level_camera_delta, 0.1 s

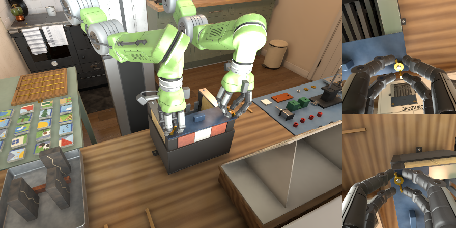R -6 422 443, -1 100 0, -30 0 96, 11, tips 18 -14 147, 18 13 147, -18 14 147, -18 -13 147. L 197 423 527, 0 100 1, 98 0 19, 11, tips 18 13 147, 18 -14 147, -18 -13 147, -18 14 147. Base. Camera 631, -1 64 77, 100 1 0

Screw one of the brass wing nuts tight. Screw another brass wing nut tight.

R500501500500564500498t500502500i500500500m500497499 L500500500500563500497t500500500i500503499m500500500r500499499 B500500500
